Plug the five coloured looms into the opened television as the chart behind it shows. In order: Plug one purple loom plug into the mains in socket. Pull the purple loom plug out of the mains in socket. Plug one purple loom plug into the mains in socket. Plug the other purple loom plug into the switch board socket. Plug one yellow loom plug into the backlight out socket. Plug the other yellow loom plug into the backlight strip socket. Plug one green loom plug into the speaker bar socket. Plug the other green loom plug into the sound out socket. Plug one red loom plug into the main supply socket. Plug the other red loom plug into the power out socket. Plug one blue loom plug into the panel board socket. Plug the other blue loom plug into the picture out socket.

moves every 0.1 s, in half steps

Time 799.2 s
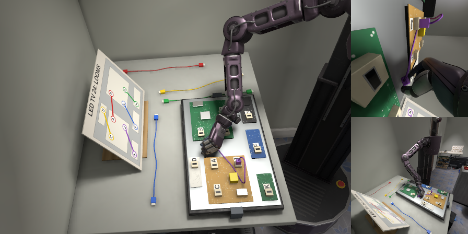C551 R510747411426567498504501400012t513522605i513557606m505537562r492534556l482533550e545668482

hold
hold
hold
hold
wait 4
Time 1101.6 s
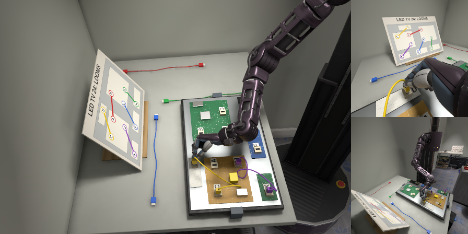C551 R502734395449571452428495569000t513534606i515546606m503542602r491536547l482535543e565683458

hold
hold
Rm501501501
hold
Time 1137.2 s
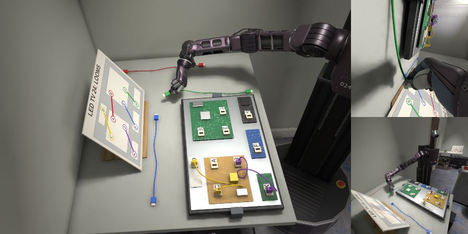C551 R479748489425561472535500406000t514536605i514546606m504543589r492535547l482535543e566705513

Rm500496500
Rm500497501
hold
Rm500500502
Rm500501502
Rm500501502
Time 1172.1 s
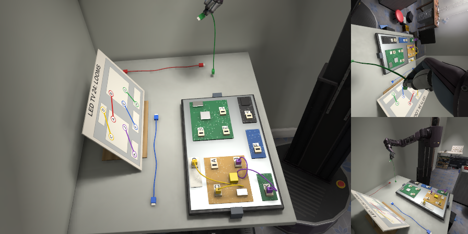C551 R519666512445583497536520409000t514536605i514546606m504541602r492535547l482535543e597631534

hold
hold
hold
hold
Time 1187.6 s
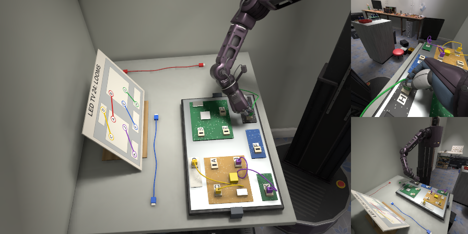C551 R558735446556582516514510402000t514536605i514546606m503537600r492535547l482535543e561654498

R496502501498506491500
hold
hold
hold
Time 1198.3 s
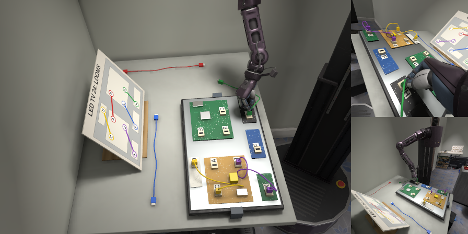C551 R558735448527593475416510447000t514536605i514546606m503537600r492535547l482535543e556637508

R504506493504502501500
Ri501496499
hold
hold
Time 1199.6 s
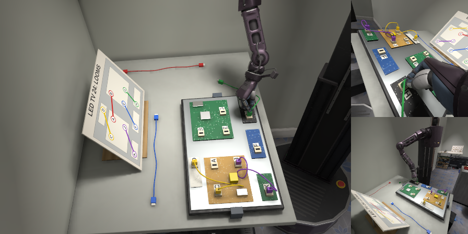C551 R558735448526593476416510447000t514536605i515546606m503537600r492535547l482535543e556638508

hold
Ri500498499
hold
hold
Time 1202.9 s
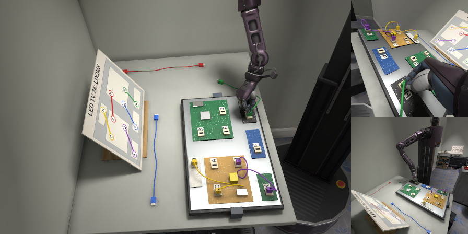C551 R558736447526593476416510447000t514530604i513551605m505532582r492533553l483533548e556638508

Rt499487498i499505499m500503483l500500502
Ri499501501
Ri500499502m499501499
Rt500499501m500501499
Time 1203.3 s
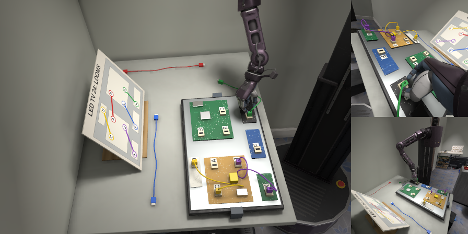C551 R558735447526593476416510447015t513518602i512555605m505535564r492533555l482533550e556638508

Rt500501501
Rt500502502m500501499
Rt500503501
Rt500504501
Rt500504501
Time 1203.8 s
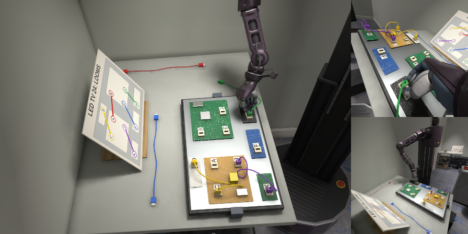C551 R558735447527593476416510447012t512521604i513554605m505537562r492533555l482533550e556638508

Rt500504500
hold
hold
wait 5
R501496498t501499500i500501500
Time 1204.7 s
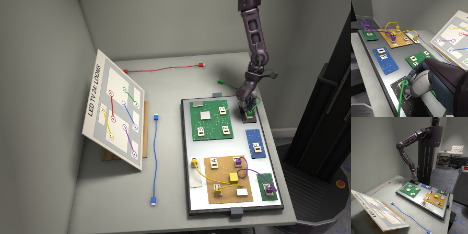C551 R558735447527593476416510447009t512524604i513554605m505537562r492533555l482533550e556638508

R500492500
R494484505
R491474510t500499500
R488458513
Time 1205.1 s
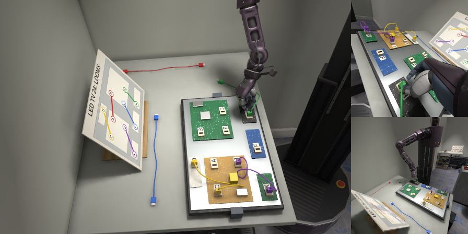C551 R557732449526593476416510447010t513524604i513555605m505537563r492533555l482533550e555634508

R490442512502500501500
R491422508506500502500
R489410501508500502500
R479404500513498504500
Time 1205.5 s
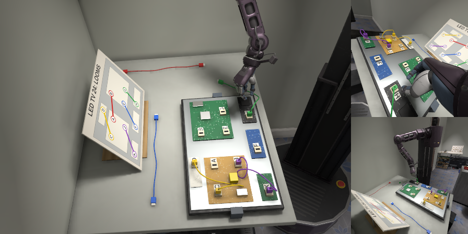C551 R554717451525594479416511448010t513523604i513555605m505537563r492533555l482533550e547618505

R467408507519498506500
R449432518526494510500
R437458529532488512500
R436492539533482514500e486454456
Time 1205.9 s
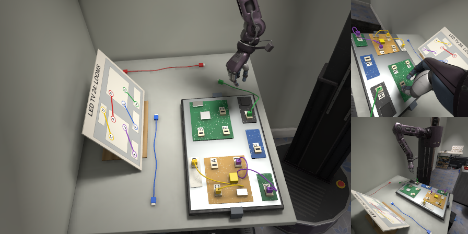C551 R545703455520598497417515446010t513523604i513555605m505537563r492533555l482533550e540596493

R444520548533478516500e488492469
R462546551532474518500
R476560553529472521500
R491566556525470526500e518578560
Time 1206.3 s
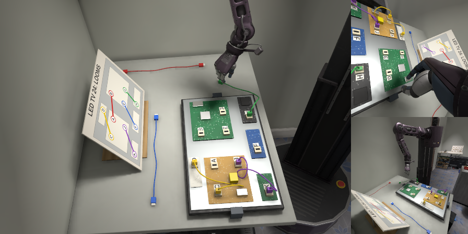C551 R535711466506598521426518436010t513523604i513555605m505537563r492533555l482533550e539600491

R503566559522470530500e540590583
R512564558522472532500e552592583
R518564560521472534500
R519558560521474534500
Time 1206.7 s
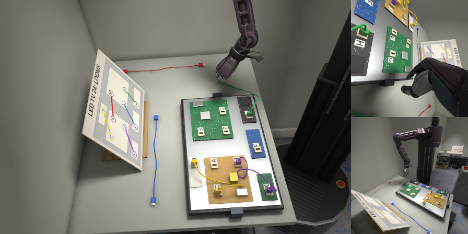C551 R535724479479592534436514424010t513523604i513555605m505537563r492533555l482533550e548618507

R521554563521478535500
R522550565518482539500
R523548568515484540500
R523546568513486541500
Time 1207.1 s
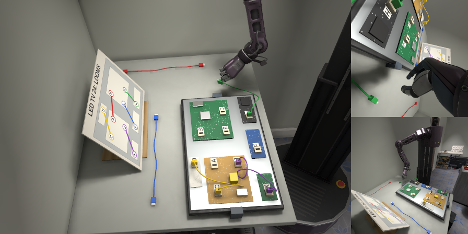C551 R538735493451578540444508417010t513523604i513555605m505537563r492533555l482533550e563634516

R523546563511488541500
R520546550509492532500
R515544534506496523500
R509536519504498514500
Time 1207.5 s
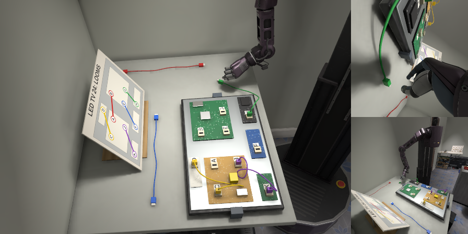C551 R541744505432561541449501414010t513523604i513555605m505537563r492533555l482533550e578649518

R503526505
R501514498
hold
hold
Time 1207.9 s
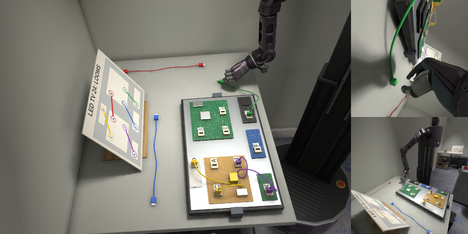C551 R542747506431559541449500414010t513523604i513555605m505537563r492533555l482533550e581653517

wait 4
R499498498
hold
R499498498
hold
hold
hold
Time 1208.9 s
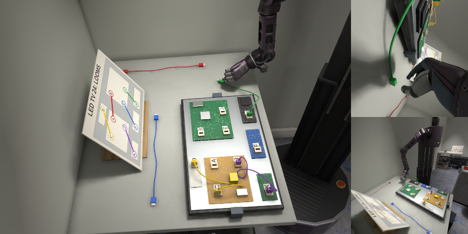C551 R541747506431559541449500414010t513523604i513555605m505537563r492533555l482533550e581653517

R504506495500498500500
R508516494
R510530495500496500500
R507538496500496500500
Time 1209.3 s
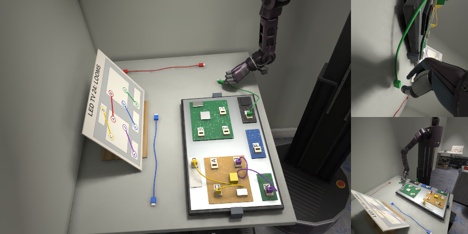C551 R543752505430559540451500413010t513523604i513555605m505537563r492533555l482533550e583656515

R501538498500496500500
R496528501
R493518502
R494508500
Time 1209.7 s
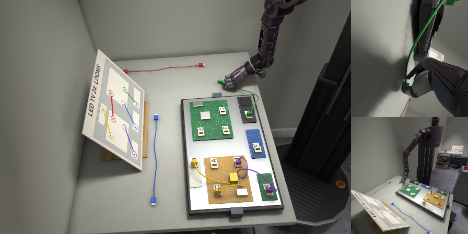C551 R542757506429559539452500412010t513523604i513555605m505537563r492533555l482533550e586662510

R498502499
hold
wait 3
Rt500504500i500495500
hold
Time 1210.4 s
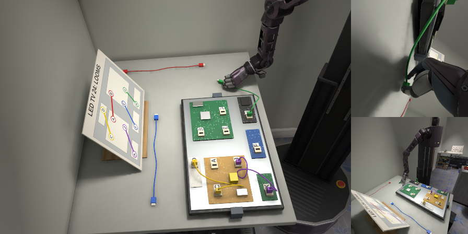C551 R541757506429559539452500412009t513524604i513554606m505537563r492533555l482533550e586663510

Rt500504500i500495500
Rt500504500i501494500
Ri501494500
Rt500503500i501494500
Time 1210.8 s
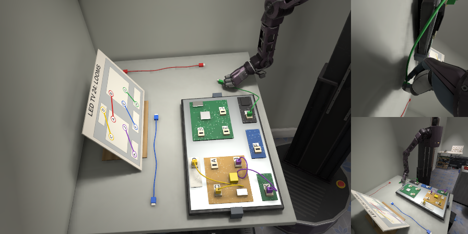C551 R541757506429559539452500412001t513529604i514547606m505537563r492533555l482533550e586663510

Rt500504500i501495499
Ri501494498
Rt500504500i501494498
Rt499505500i500495499
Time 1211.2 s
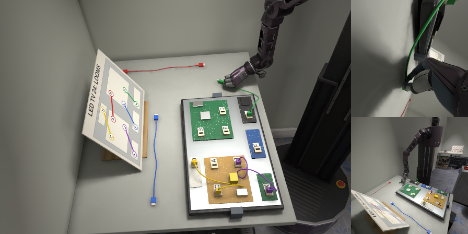C551 R541757506429559539452500412000t513531605i514544606m505537563r492533555l482533550e586663510

hold
Rt500506500
Rt500507499i501493498
Rt500506498
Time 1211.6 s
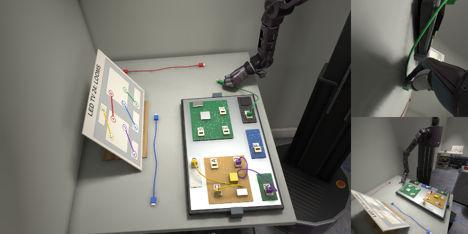C551 R542757506429559539452500412000t512533606i513546606m505537563r492533555l482533550e586663510

Rt502513495i503484494m500500498r500501498l500500499
Rt502520492i504478491m500500497r500500497l500500498
Rt502521491i504478490
Rm500500497r500500498l501500498
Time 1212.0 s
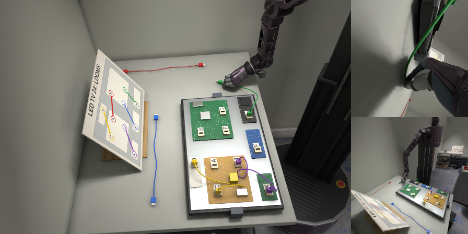C551 R541757506429559539452500412000t513534605i514544606m505537560r492534553l482533548e586663510

R501498498r500500498l501501498
R499492496m500500497r500500498
R499486496r500500498l500500498
R500476494m500500497r500500498l500500498
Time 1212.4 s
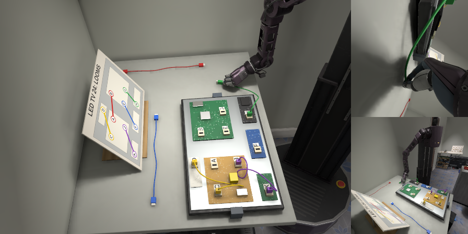C551 R541756506430559539452500412000t513533605i514544606m505537557r492534551l483534546e585661511

R500470492r500500498
R502468492m500500498r500501498l500500498
R500472492m500500498l500501499
R500478494l500501499
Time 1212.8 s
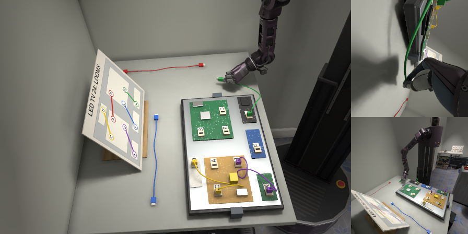C551 R542750505430560539452500412000t513533605i514544606m505537554r492534548l482534544e582656515

R501488496m500501498r499501499
R501494496l500501499
hold
Rr500501499
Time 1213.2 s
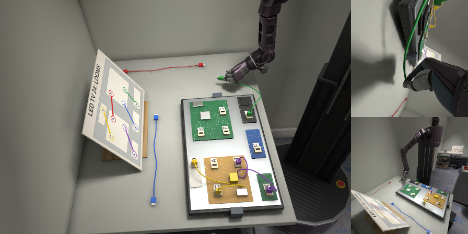C551 R542748504429559539452500412000t513533605i514544606m505538553r491536547l482535543e582654516

hold
hold
R500490494
R499478489
R501462484499498498500
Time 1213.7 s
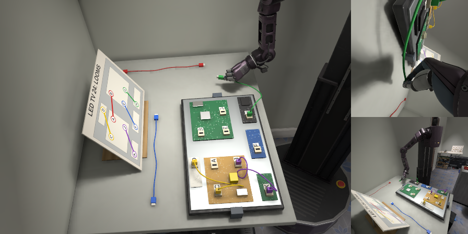C551 R542744503430560538452500412000t513533605i514544606m505538552r492536547l482535543e579650518

R501450477496498493500
R498448472493498483500
R493452469489498474500
R488462463489500467500
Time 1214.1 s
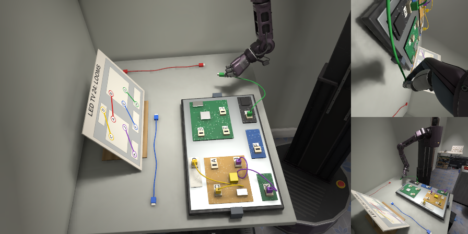C551 R541736498438571534453501412000t513533605i514544606m505538552r492536547l482535543e571640520

R485470460492502464500
R484474456493502462500
R483476453493504462500
R483480451495506463500
